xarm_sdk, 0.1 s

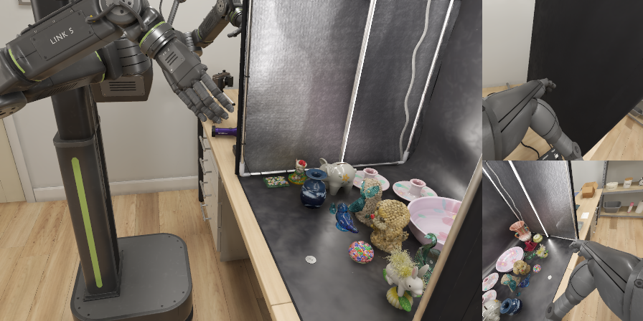R 243 -501 1141, 71 30 -64, 15 -95 -28, 81, tips 12 -31 90, 18 110 90, 3 110 92, -11 110 89, -25 103 73. L 442 32 1146, -29 -80 -53, -94 33 1, 81, tips 12 31 89, 17 -110 89, 3 -111 91, -11 -111 88, -26 -105 69. Camera 132 -1100 1322, 23 86 -47, 97 -23 5
right.set_servo_cartesian([242.6, -501.5, 1141.0, -156.1, -45.7, -8.7])
right.set_gripper_position(850)
right.move_thumb(11.5, -30.6, 89.6)
right.move_index(17.7, 109.9, 90.2)
right.move_middle(3.1, 110.4, 91.6)
right.move_ring(-10.7, 109.9, 89.1)
right.move_little(-25.4, 102.7, 72.9)
left.set_servo_cartesian([442.0, 32.4, 1146.2, 178.4, -57.7, -107.8])
left.set_gripper_position(850)
left.move_thumb(12.3, 31.3, 89.4)
left.move_index(17.5, -110.0, 89.5)
left.move_middle(3.2, -110.7, 90.8)
left.move_ring(-10.8, -111.0, 87.8)
left.move_little(-25.9, -105.0, 69.3)

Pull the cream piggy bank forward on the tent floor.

right.set_servo_cartesian([245.4, -499.6, 1138.3, -156.1, -45.6, -8.2])
right.move_thumb(12.6, -24.6, 94.6)
right.move_index(17.7, 99.9, 98.2)
right.move_middle(3.2, 102.4, 97.6)
right.move_ring(-10.7, 99.9, 96.1)
right.move_little(-23.4, 95.7, 79.9)
left.set_servo_cartesian([439.0, 29.7, 1144.6, 177.4, -57.6, -107.5])
left.move_thumb(12.3, 25.3, 94.4)
left.move_index(17.5, -103.0, 94.5)
left.move_middle(3.2, -103.7, 95.8)
left.move_ring(-10.8, -104.0, 93.8)
left.move_little(-23.9, -101.0, 75.3)
